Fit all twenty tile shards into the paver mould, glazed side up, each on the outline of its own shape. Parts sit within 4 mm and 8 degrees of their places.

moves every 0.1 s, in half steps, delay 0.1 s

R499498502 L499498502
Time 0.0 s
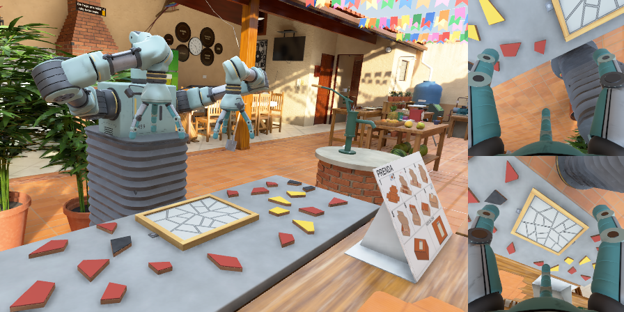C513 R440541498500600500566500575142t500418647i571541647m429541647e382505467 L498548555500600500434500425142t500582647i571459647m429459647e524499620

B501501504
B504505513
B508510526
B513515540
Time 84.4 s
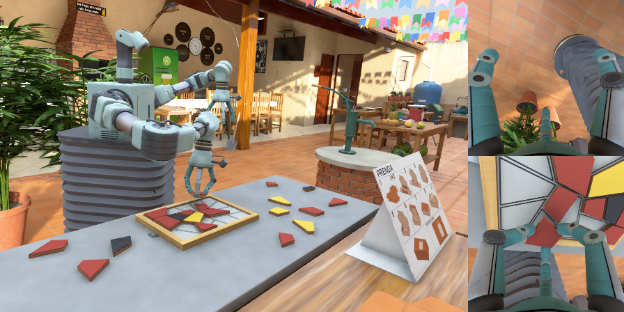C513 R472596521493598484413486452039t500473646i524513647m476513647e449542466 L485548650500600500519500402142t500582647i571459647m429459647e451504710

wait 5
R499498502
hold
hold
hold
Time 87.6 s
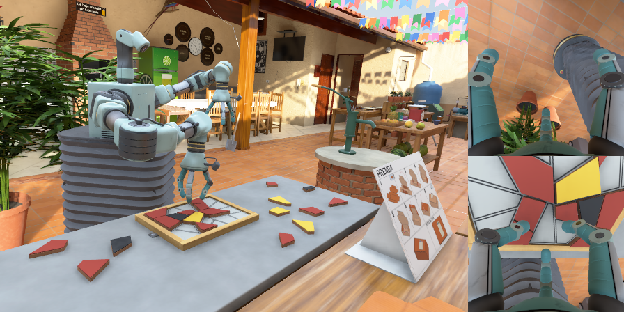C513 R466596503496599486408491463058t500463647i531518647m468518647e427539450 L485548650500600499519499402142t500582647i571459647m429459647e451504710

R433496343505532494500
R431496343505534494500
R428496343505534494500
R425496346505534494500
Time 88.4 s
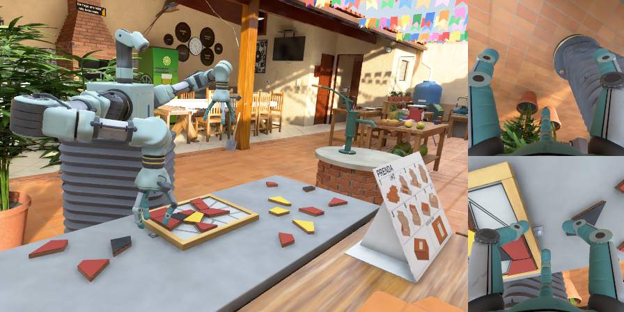C513 R443596453498600494400498498058t500463647i532519647m468518647e374523443 L485548650500600500519500402142t500582647i571459647m429459647e451504710

R409502356505532497500
R413506367505530497500
R418510382505528497500
R435516409503522497500
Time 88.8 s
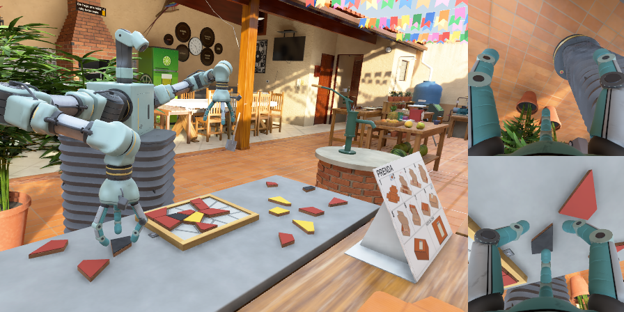C513 R429597430499600498401499516058t500463647i532519647m468518647e362519446 L485548650500600500519500402142t500582647i571459647m429459647e451504710

R453518437501516498500
R473512467
hold
hold
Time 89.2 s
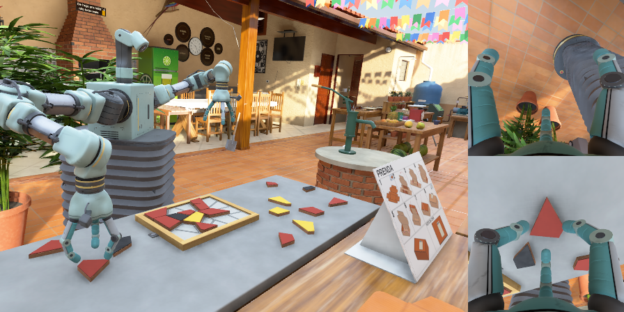C513 R421600420500600500403500525058t500463647i532519647m468518647e359519447 L485548650500600500519500402142t500582647i571459647m429459647e451504710

hold
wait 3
R499496504
hold
hold
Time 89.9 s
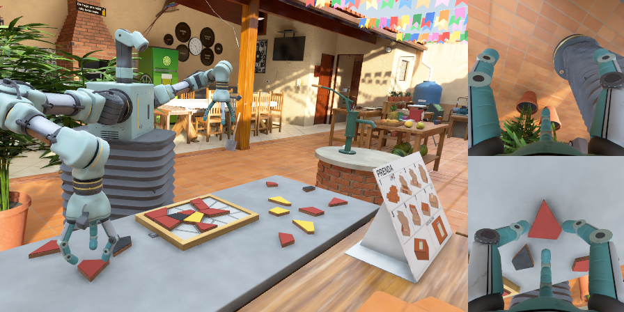C513 R421600419500600500403500525058t500463647i532519647m468518647e359519447 L485548650500600500519500402142t500582647i571459647m429459647e451504710

hold
R499518502
R499536502
R499544502
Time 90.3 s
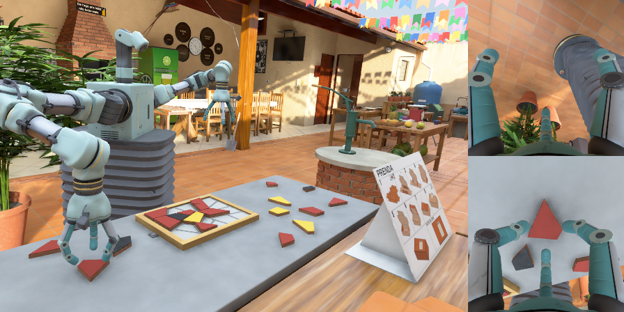C513 R421602420500600500403500525058t500463647i532519647m468518647e360519446 L485548650500600500519500402142t500582647i571459647m429459647e451504710

R499534502t500505500i496497500m504498500
R499520502i495497500m505497500
Rt500505500
Rt500505500i495497500m505497500
